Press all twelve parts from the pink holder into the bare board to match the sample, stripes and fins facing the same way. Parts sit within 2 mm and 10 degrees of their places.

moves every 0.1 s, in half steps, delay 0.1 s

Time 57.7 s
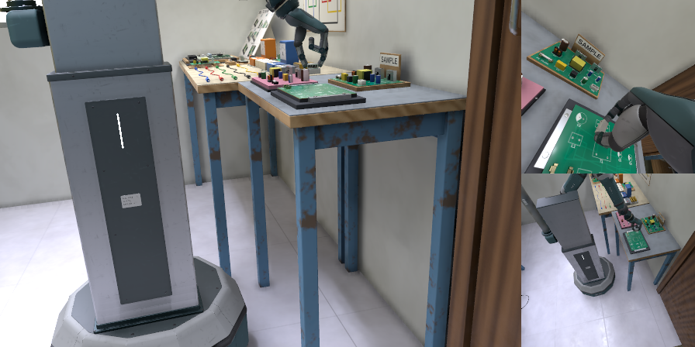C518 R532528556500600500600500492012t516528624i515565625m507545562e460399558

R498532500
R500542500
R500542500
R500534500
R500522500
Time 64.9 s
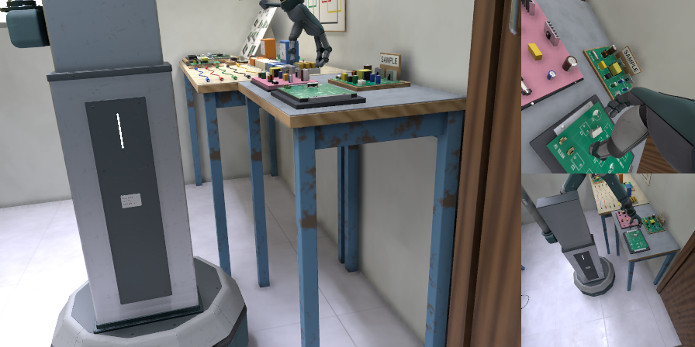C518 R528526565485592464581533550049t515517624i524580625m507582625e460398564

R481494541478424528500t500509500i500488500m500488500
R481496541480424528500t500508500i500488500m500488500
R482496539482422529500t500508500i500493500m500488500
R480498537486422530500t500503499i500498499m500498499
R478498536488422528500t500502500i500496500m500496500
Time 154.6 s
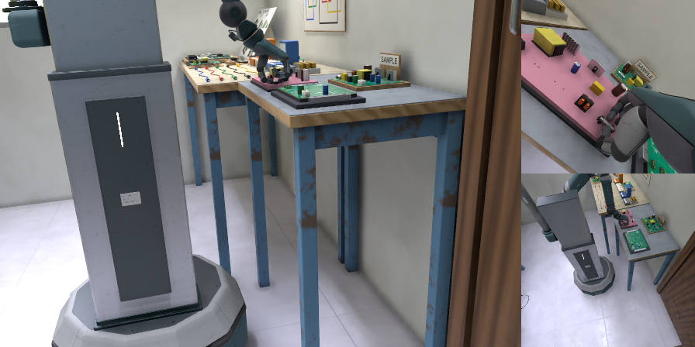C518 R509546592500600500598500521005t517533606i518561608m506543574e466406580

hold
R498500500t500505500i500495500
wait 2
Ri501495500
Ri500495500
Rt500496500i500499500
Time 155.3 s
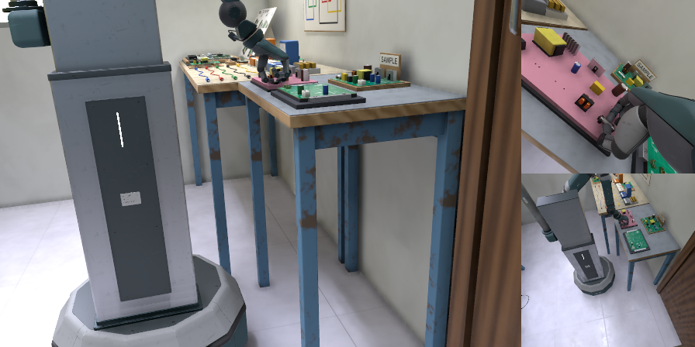C518 R509546592500600500598500521000t517537607i519555609m506543574e466406580

Rt501499498i501499498m500500499
Rt501501498i501498497m500500497
hold
R498498500t500502500i500497499m500500497
R498494500t500502500m500500497
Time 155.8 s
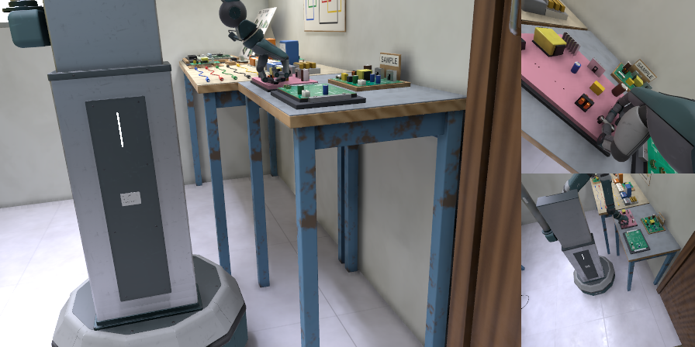C518 R509546592500600500598500521000t518536605i519555607m506543571e466406580

R498490500m500500497
R500478500t500502499i500497499m500500497
R500466502t500503499m500500497
R500458502m500500497
R500456500m500500497
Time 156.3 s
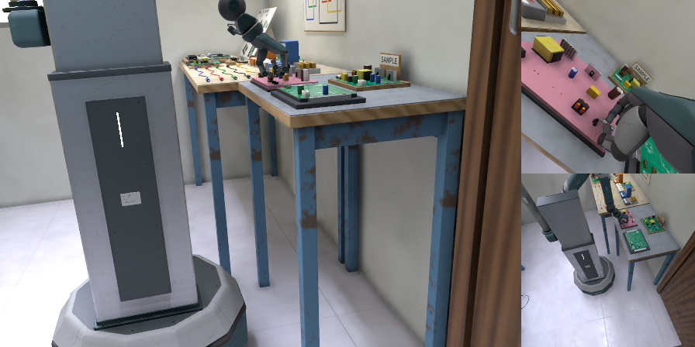C518 R508538592500600500598500521000t518537606i519554607m506544566e461401579

R500462500m500501498
R500472500i501497499
R500484500
hold
hold
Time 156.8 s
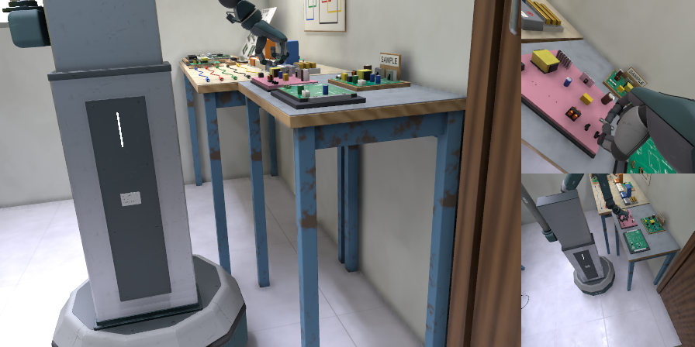C518 R508533592500600500598500521000t518537606i520554608m506545565e456396578

hold
B496500500
B485500500
B469500500
B455500500
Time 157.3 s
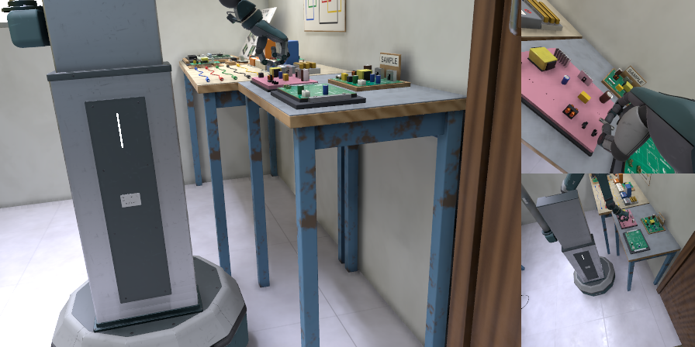C518 R510533587500600499598500521000t518537606i520554608m506545565e457396572

B446500500
B443500500
B446500500
B454500500
B468500500
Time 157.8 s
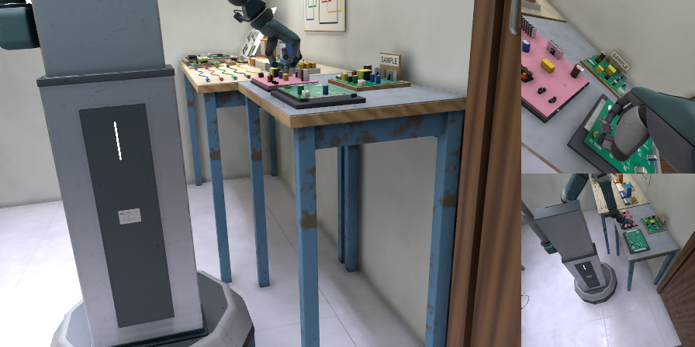C518 R517533558500600500598500521000t517537606i520554608m506545565e464396545

B484500500
hold
hold
hold
hold
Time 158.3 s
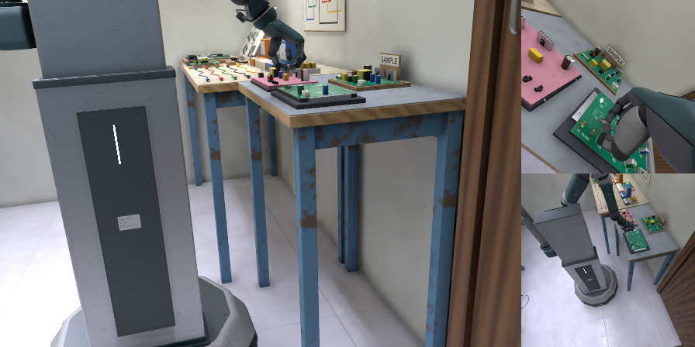C518 R517533556500600500598500521000t517537606i520554608m506545565e465396541

hold
hold
R498508512500498500500
R496516520502498500500
R496528518502498500500
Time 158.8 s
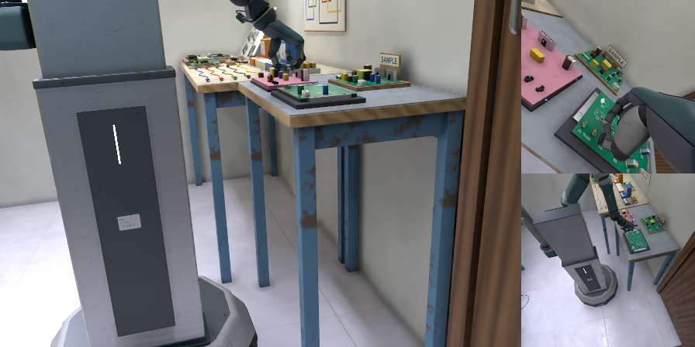C518 R517535559500600501598500522000t517537606i520554608m506545565e466397543

R498534508
R500532502
R500526500
R500518500
R500512500
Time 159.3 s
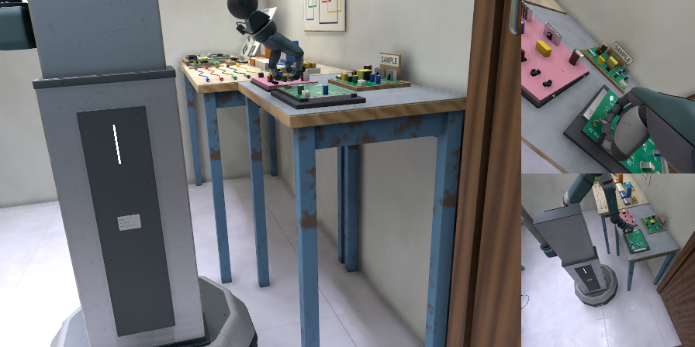C518 R517542559500600501598500522000t517537606i520554608m506545565e471403544

hold
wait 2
Rt501504499
hold
hold
R498500500502502500500
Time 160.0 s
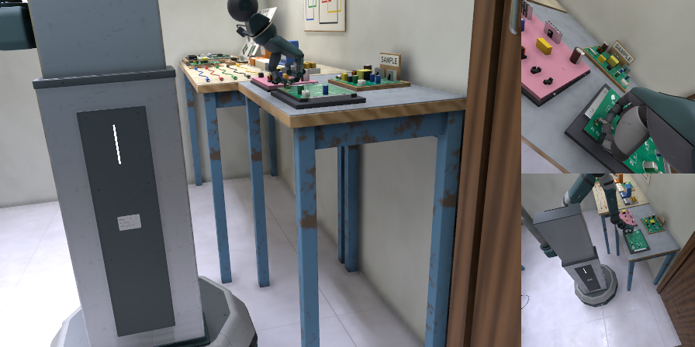C518 R517542559500600501598500522000t518537606i520554608m506545565e472404545

R498502500502504500500
R498504500
R500506500
R500506500
R500506500
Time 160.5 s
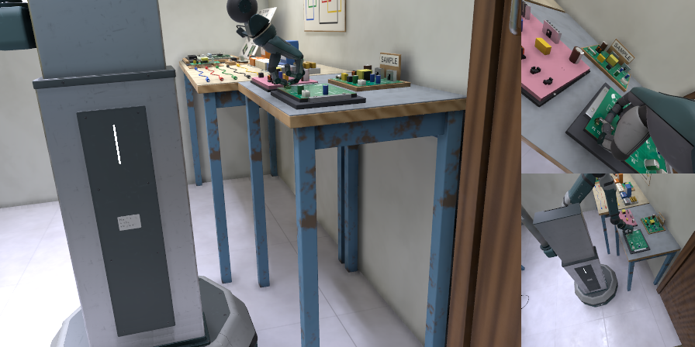C518 R516543559500600502598500520000t518537606i520554608m506545565e473404545

hold
hold
hold
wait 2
R500506500t502508495i501493496m500500501
R500510500t502514491i502487492
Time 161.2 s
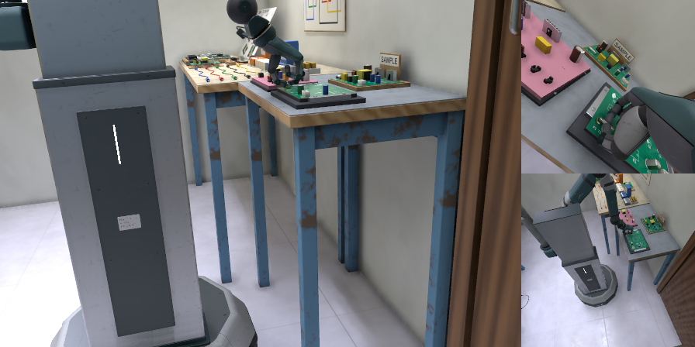C518 R516544559500600502598500520000t518538605i520553607m506545565e473405545

R502514500t503519488i503483488m500500499
R502516500i503484489
R502518500t502517491
R502520500500500502500i503485490m500500499
R502518500i503484490
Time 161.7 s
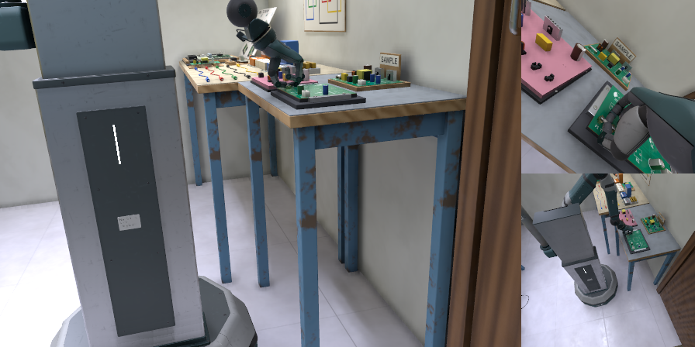C518 R516545559500600502598499520000t518538603i519552606m506545564e474406545

R502520500
hold
R500518500
R500512500
R500506500
R500502500
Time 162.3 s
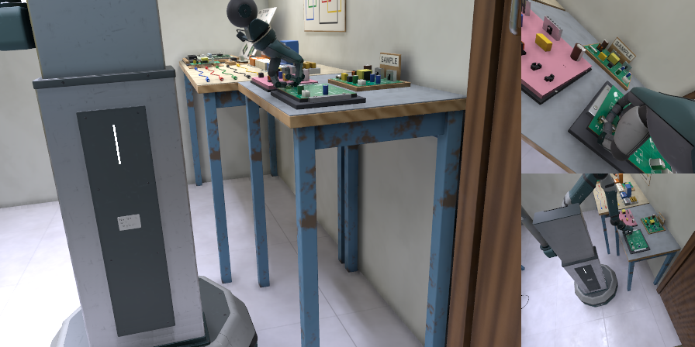C518 R516545559500600502598500520000t518538604i520552606m506545563e474406545

R500500498
hold
R500502500
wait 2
R502500500t501509496i501491495
Rt500500499i500499500
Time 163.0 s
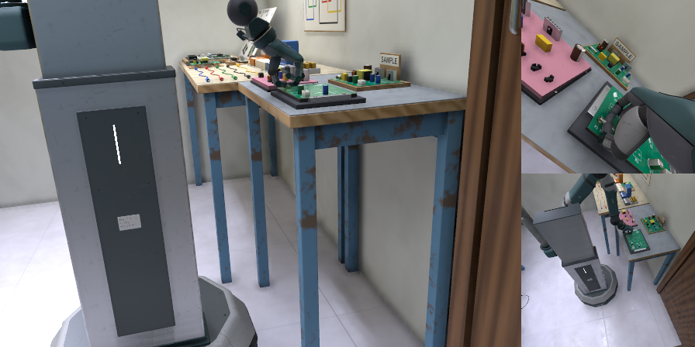C518 R516545559500600502598500520000t518538605i521552607m506545563e474406545

R500500500t500498500i500502500
R500500500t500496500i499504499
Rt500497501
hold
Rt500499500i499504500m500499502
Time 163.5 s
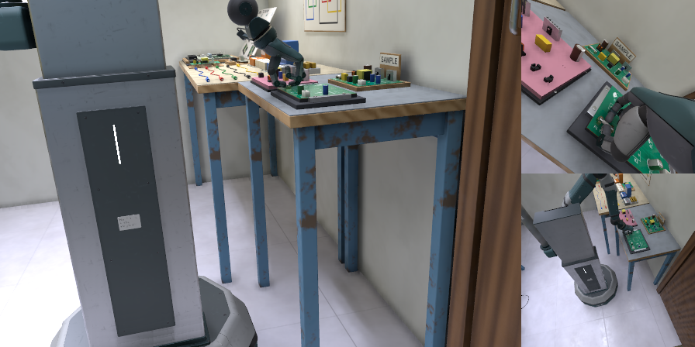C518 R516545559499600502598500520001t518534606i520556607m506545563e473405545

Rt500501500i499504501m500499506
Rt500501500
R500498500t500500501i499502501m500500506
R500488500m500500505
R500476500m500500505
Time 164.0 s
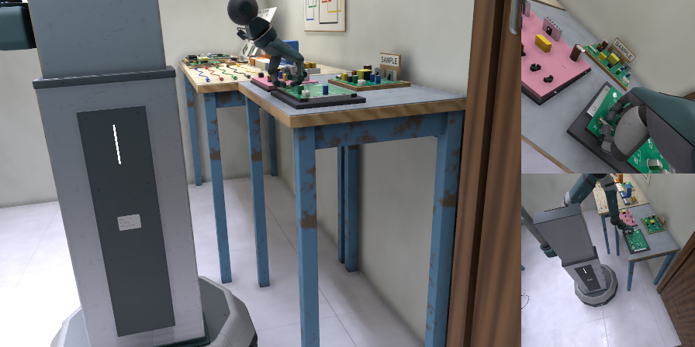C518 R516543559499600502598500520003t518534606i518560608m506543572e473405545

R500460500m500500502
R500450500m500500502
R500452500
R498464500
R500480500
